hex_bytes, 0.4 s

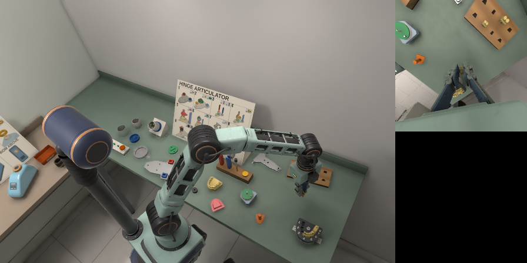R 224 1064 591, 0 100 0, 88 0 47, 13. Base. Camera 1191, -13 73 67, 98 18 0

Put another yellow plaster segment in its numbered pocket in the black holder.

4485098237EF807B8AF0A800800800
